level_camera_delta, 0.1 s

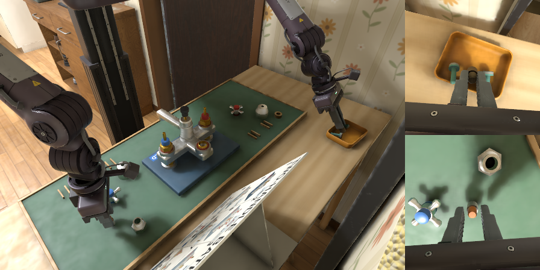R -239 534 328, 0 100 1, 25 0 -97, 24. L 423 541 653, 47 82 -33, -58 0 -82, 12. Base. Camera 580, -2 66 75, 100 4 0

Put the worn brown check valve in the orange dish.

R500500500500500500477 L500501500500500500510 B500500500
